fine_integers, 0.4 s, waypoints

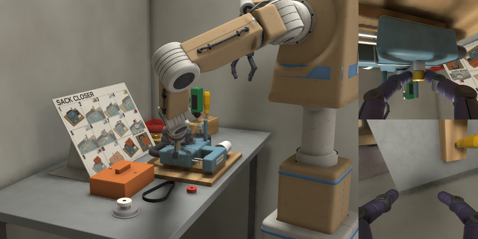R 483 -396 251, 5 -2 -100, 99 -14 5, 58, tips 0 -38 146, 0 37 147. L 417 178 95, 48 -70 -53, 83 56 0, 15, tips 0 16 147, 0 -15 147. Base. Camera -436 1338 512, 57 -79 -23, -81 -59 0
48336,-39586,25057,23320,20307,406,5790,0,-3754,14603,0,3696,14664,41691,17768,9522,10207,19282,-5659,1475,0,1609,14676,0,-1525,14722,0,0,0

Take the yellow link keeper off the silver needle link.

48356,-39589,25050,23325,20311,418,5827,0,-3772,14575,0,3753,14680,41735,17736,9560,10210,19283,-5665,0,0,-2423,11799,0,3725,10105,2,4,0
